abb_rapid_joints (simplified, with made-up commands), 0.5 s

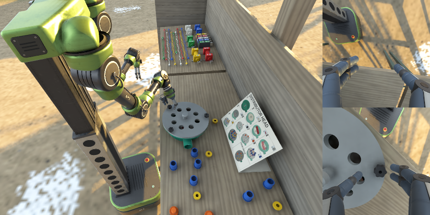R joints -54 20 69 -38 -103 -71, 420 129 961, 1 1 -100, -51 86 0, 62, tips 0 -40 145, 12 39 146, -12 38 146. L joints 50 -18 124 -18 -71 -153, 264 491 1037, 0 0 -100, 22 98 -1, 79, tips 0 49 145, 12 -47 147, -12 -48 147. Torso joints 827. Base. Camera 178 -750 1888, 14 68 -72, 96 -27 -7
T_ROB_R: MoveAbsJ [-53.6,19.9,69.3,-37.5,-102.9,-71.2], v10, fine, tool0;
T_ROB_R: g_MoveTo 61.7;
T_ROB_R: Set_thumb [0.0,-40.0,145.0];
T_ROB_R: Set_index [11.5,39.1,146.0];
T_ROB_R: Set_middle [-11.5,38.4,146.3];
T_ROB_L: MoveAbsJ [50.1,-17.7,124.3,-18.1,-71.0,-152.5], v10, fine, tool0;
T_ROB_L: g_MoveTo 79.5;
T_ROB_L: Set_thumb [0.0,48.9,145.5];
T_ROB_L: Set_index [11.5,-47.5,147.0];
T_ROB_L: Set_middle [-11.5,-47.8,146.6];
Set_torso [826.6];
Set_base [0.0,0.0,0.0];

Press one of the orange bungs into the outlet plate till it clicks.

T_ROB_R: MoveAbsJ [-42.3,2.4,94.7,-39.4,-108.5,-77.8], v300, fine, tool0;
T_ROB_R: g_MoveTo 65.6;
T_ROB_R: Set_thumb [0.0,-41.9,144.9];
T_ROB_R: Set_index [11.5,41.2,145.8];
T_ROB_R: Set_middle [-11.5,40.5,146.2];
T_ROB_L: MoveAbsJ [50.2,-17.6,124.2,-18.0,-71.0,-152.6], v10, fine, tool0;
T_ROB_L: g_MoveTo 79.8;
T_ROB_L: Set_thumb [0.0,49.2,145.4];
T_ROB_L: Set_index [11.5,-47.8,147.0];
T_ROB_L: Set_middle [-11.5,-47.9,146.8];
Set_base [0.0,-0.1,0.0];
